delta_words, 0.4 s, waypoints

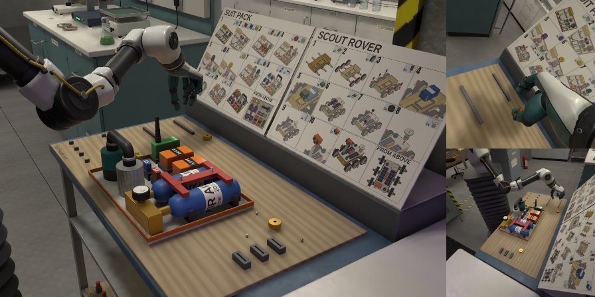R -114 442 1275, 0 100 0, 49 0 87, 41, tips 14 19 123, 25 74 126, 6 74 126, -10 40 66, -22 40 57. Base. Camera 535, 0 42 91, 100 0 0

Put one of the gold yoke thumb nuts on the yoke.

R right 46 down 30 near 16 cw 27 close 2t501501501i499499500m500500500r500500500l501500501 B500500500
